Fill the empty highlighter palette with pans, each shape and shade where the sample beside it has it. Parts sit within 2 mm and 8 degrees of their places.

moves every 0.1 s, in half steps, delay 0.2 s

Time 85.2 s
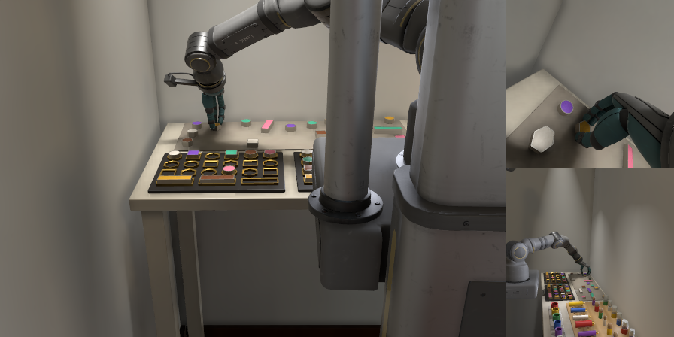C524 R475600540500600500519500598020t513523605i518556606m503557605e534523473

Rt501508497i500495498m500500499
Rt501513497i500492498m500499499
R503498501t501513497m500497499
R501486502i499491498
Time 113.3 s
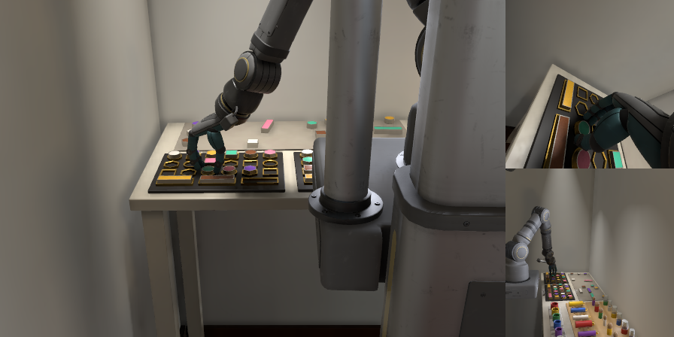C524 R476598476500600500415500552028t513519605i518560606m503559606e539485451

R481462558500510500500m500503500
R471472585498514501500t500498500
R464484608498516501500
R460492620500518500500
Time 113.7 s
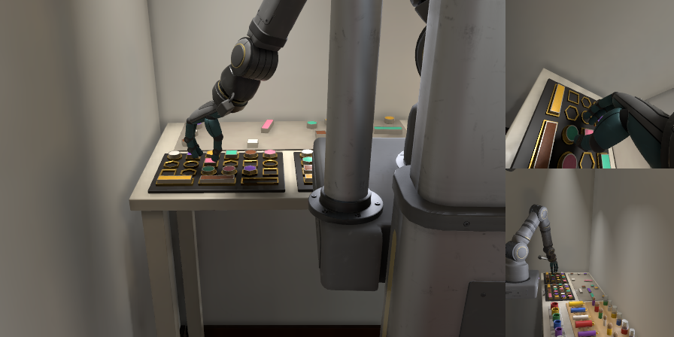C524 R475593480500600500416500554030t513518605i518561606m504561606e540482448

R458496625500518500500
R457498623501518502500
R462500611501518502500
R467502597503516501500
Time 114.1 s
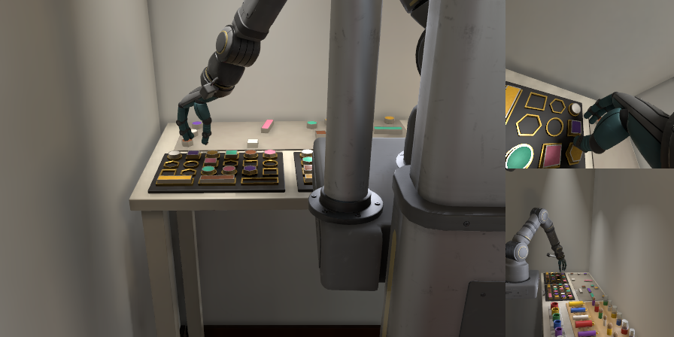C524 R468591497500600499421501561032t512517605i518562606m504562606e533488450

R478504569
R486506543
R494506522501504502500
R499506510
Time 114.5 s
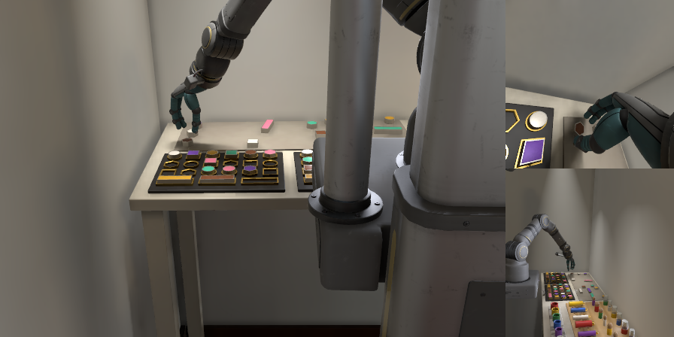C524 R462591513500600500427500568032t512517605i518562606m504562606e526496452

hold
R500502500500500500500
hold
hold
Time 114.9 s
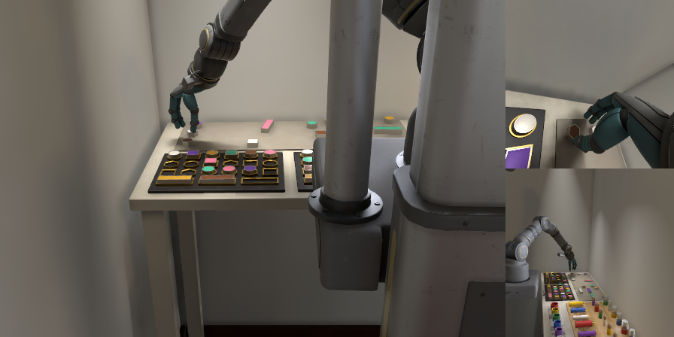C524 R461593516500600500428500569032t512517605i518562606m504562606e525499453

hold
R502510499
R502522499
R500532500
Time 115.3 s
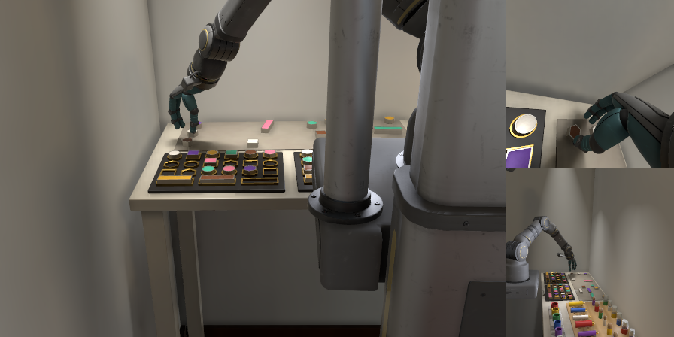C524 R461593516500600500428500569032t512517605i518562606m504562606e524499453

R500536500t500504500i500496500m500497500
R500532500t500506500i500494500m500494500
R502522499i500494500
R503512501t500505500i500493500m500494500
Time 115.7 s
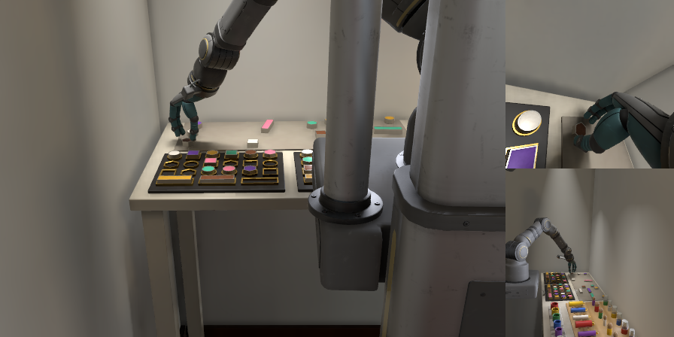C524 R461598516500600500428500569029t513519605i518560606m504561606e524501455

Rt500504500i500493500m500494500
Rt500500499i500498500m500499500
Rt500505499i499496499m500499499
Rt501509497i499495497m500498498
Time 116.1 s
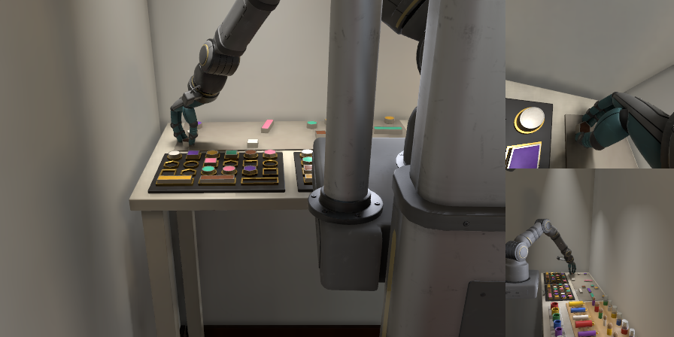C524 R461600516500600500428500569019t513522605i518554606m504555606e523503456

Rt501512497i499493497m500497498
R502498499
R500488500i500492498m500497499
R502474499500498500500i500494499m500496499
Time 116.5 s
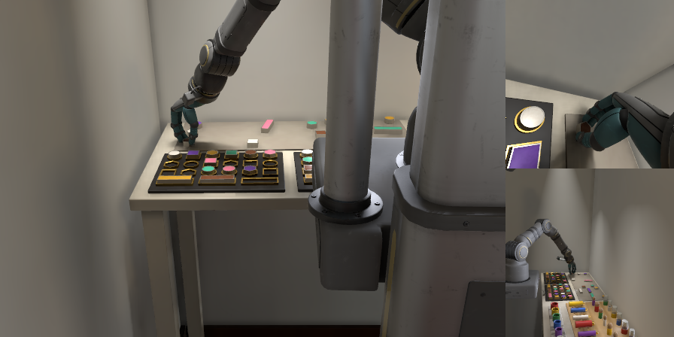C524 R461600516500600500428500569017t513524604i518553605m504555605e524503456

R506458494500494500500t500506498i500496499m500497499
R514450485500488500500i499497499
R526458470500478500500t500506499
R539470456500468500500
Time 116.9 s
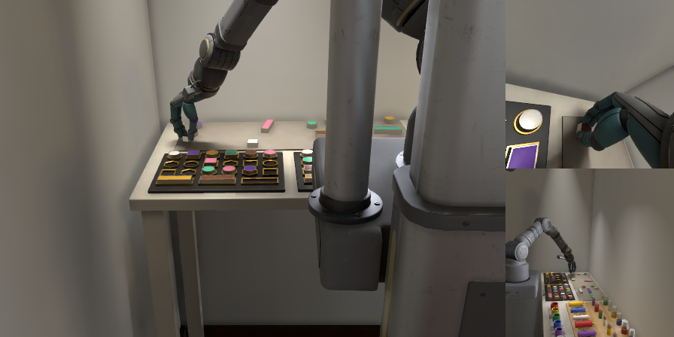C524 R461596515500600500427500568016t513525604i518552605m503555605e524501455

R547484446498462501500
R550490440498456501500
R553494436500454500500t500508498i500496499m500496499
R552496434500452500500t500509497i500495499
